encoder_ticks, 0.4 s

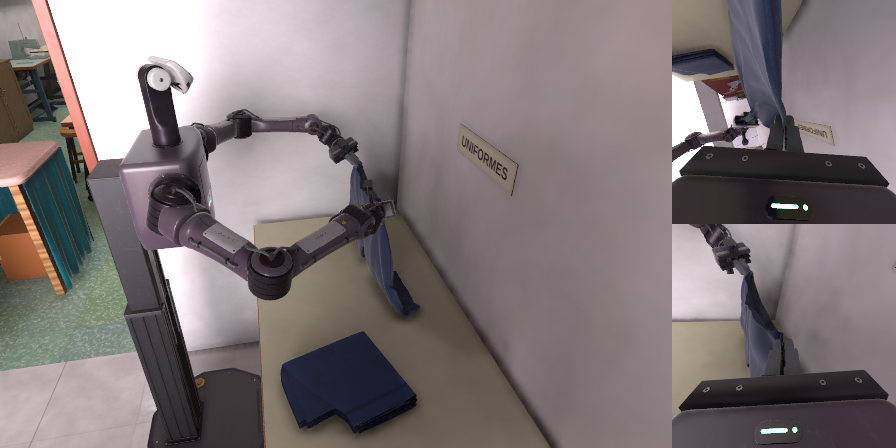R joints 71 44 -75 87 -23 17 50, 657 -18 378, 42 86 -28, 89 -33 31, 4. L joints 79 62 -82 64 -35 57 35, 659 311 377, 41 -87 -29, 90 32 31, 3. Torso joints 836. Base. Camera 301 -1173 1033, 15 84 -52, 98 -19 -1
2855,2553,1199,3040,1783,2244,2620,4,2947,2755,1112,2775,1655,2693,2450,3,836,0,0,2048

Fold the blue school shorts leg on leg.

2810,2622,1136,3145,1833,2231,2453,5,2883,2849,1074,2901,1718,2689,2290,0,836,0,0,2048
